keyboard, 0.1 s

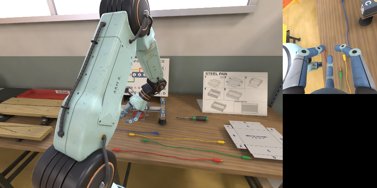R -102 429 546, -67 73 -13, 57 62 54, 28, tips 0 -22 146, 19 11 147, -19 11 147. Base. Camera 578, -1 47 88, 100 3 0

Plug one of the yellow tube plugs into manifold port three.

> d5 f8 w2 k2 e3
